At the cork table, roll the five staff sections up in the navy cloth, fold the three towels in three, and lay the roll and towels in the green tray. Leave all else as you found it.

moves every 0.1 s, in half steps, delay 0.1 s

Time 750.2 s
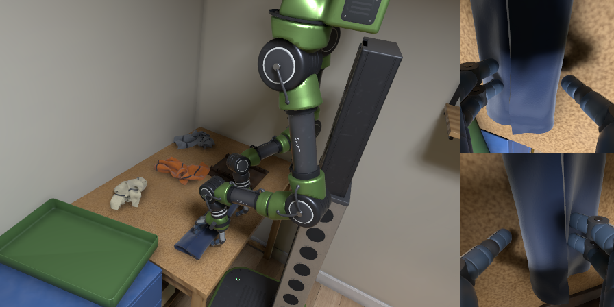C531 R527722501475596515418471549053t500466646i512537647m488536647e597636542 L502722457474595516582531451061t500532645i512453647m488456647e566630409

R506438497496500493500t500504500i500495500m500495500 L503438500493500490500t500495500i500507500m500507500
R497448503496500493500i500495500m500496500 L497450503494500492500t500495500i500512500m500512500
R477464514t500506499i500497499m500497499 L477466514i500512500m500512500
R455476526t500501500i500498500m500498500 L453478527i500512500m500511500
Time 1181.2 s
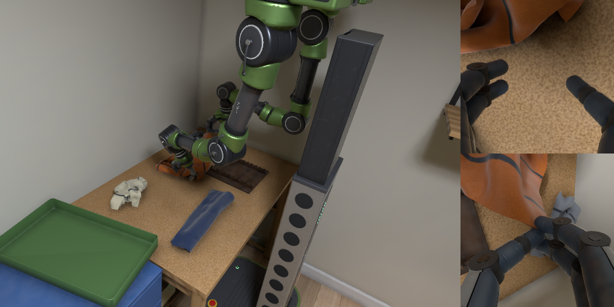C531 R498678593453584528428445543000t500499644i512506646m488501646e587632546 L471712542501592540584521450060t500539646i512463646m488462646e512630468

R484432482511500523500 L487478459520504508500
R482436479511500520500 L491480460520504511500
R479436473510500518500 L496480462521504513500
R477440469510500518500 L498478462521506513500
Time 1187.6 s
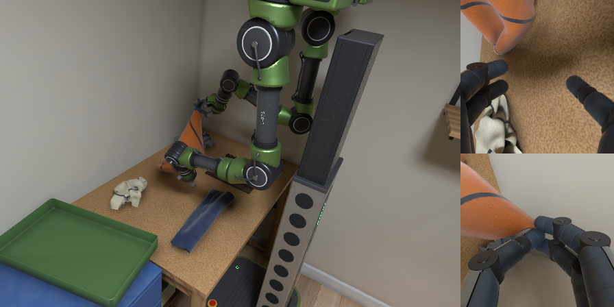C531 R481644576435553554459415534000t500499644i512506646m488501646e590632548 L473700522487566574565562456060t500539646i512463646m488462646e540631445

R500494508500534500500 L517496506501508516500
R500494508500534500500 L517496506501508516500
R501494510500534500500 L517498506500508514500
R501496510500534500500 L517498506500506514500
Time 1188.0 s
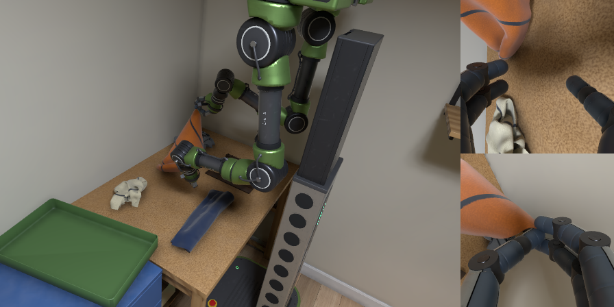C531 R481643578447553566466415541000t500499644i512506646m488501646e584632548 L476699523485565575557567453060t500539646i512463646m488462646e542630442

R501494510500534500500 L516496507500506514500
R501496510500532500500 L517496506500506514500
R500494511500532503500 L517496506500508514500
R501496510501532504500 L517498506501508516500
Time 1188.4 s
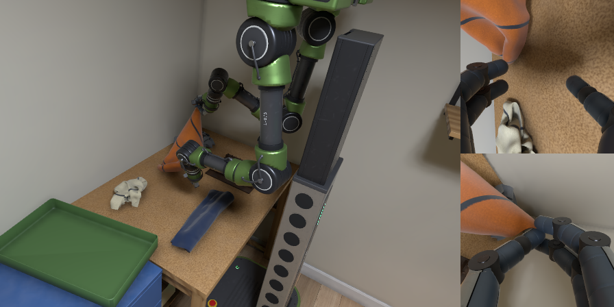C531 R481643580463553576476415548000t500499644i512506646m488501646e576632548 L478699525482563575549572451060t500539646i512463646m488462646e544629438

R501494510500532506500 L517498506501508516500
R501496510500532508500 L518498507500508514500
R500494511500532508500 L517496506500506514500
R500496511500532508500 L518496507501506513500
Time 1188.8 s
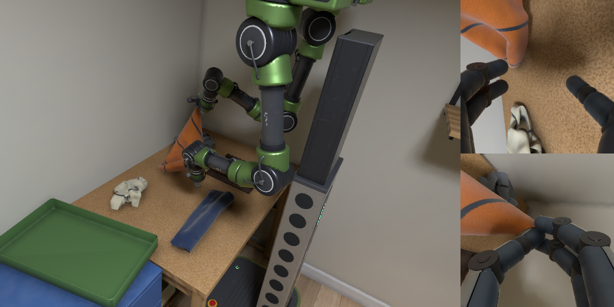C531 R481642582475552581487415551000t500499644i512506646m488501646e573632548 L481699526480562576541576449060t500539646i512463646m488462646e545628435

R500494511500530508500 L517496506501506513500
R501494510500530508500 L517496506501508516500
R503494511499530510500 L517496506501508516500
R503494511499530510500 L517498506501508516500
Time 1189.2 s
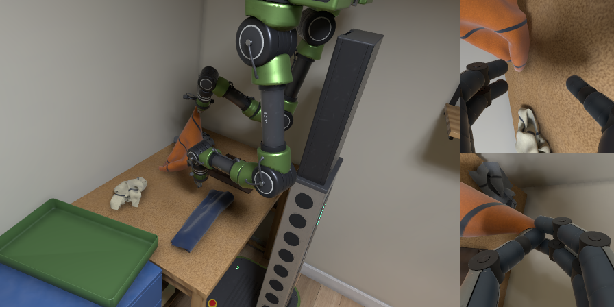C531 R481642584488551585501414552000t500499644i512506646m488501646e568631548 L483698527479560577533579448060t500539646i512463646m488462646e545627432

R501494513499530510500 L517498506500506514500
R500496511497530508500 L518498507500506514500
R500496511497528508500 L516496507501506513500
R501496510499524507500 L514496506500506511500
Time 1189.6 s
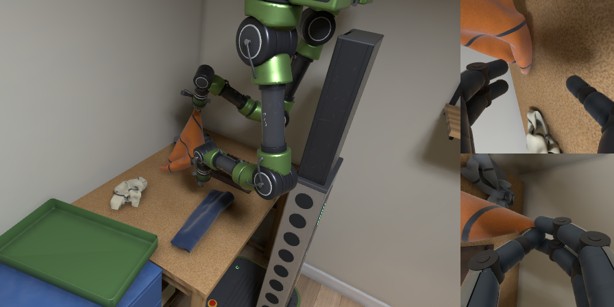C531 R482641586500552585515415551000t500499644i512506646m488501646e564630548 L486698528477557578523582447060t500539646i512463646m488462646e545626428

R501496507499518507500 L511498503500504508500
R501496504499514504500 L508498503500504506500
L506500500
hold
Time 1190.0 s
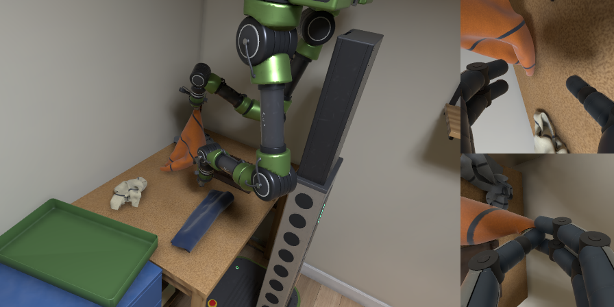C531 R481641588509553584524417550000t500499644i512506646m488501646e560630549 L487698529476556579517583447060t500539646i512463646m488462646e544626426

hold
hold
hold
hold
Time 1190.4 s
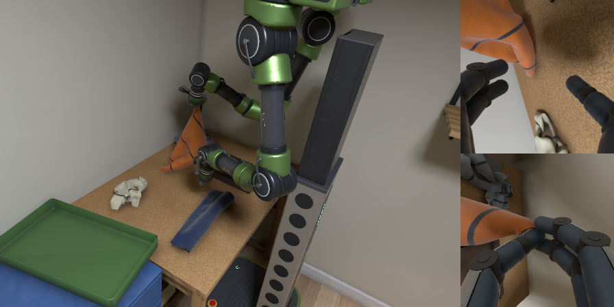C531 R481640588510553584525417550000t500500644i512506646m488501646e560629549 L488698529476556580517583447060t500539646i512463646m488462646e544626426

hold
hold
hold
hold
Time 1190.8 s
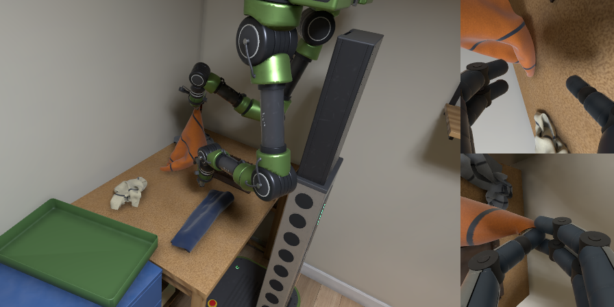C531 R481640588510553584525417550000t500500644i512506646m488501646e560629549 L488698529476556580517583447060t500539646i512463646m488462646e544626426

hold
hold
hold
hold
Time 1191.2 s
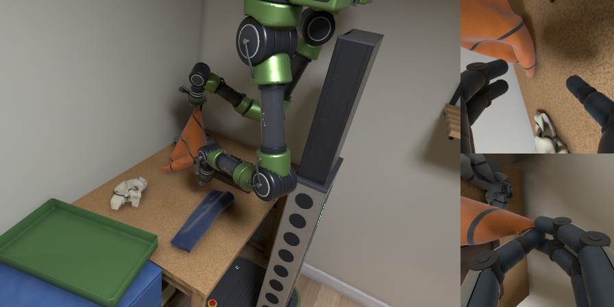C531 R481640588510553584525417550000t500500644i512506646m488501646e560629549 L488698529476556580517583447060t500539646i512463646m488462646e544626426

hold
hold
R500496497500498500500 L503498503501498501500
R497494494501494501500 L504498507501496501500
R491490489501486501500 L506496511501494501500
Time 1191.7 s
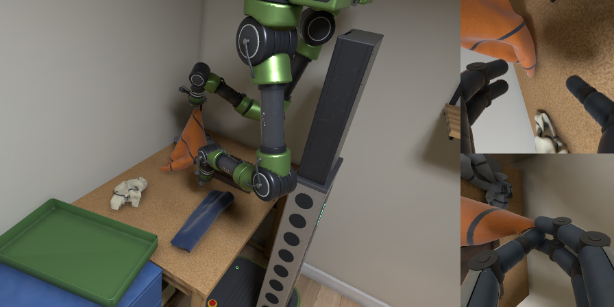C531 R481640588510553584525417550000t500500644i512506646m488501646e560629549 L488698529476555580517583447060t500539646i512463646m488462646e544626426

R486486483503480503500 L509494517501492501500
R482482479503474503500 L510492521503488503500
R476480476503470503500 L511492525503486503500
R474478475503466503500 L511492528503486503500
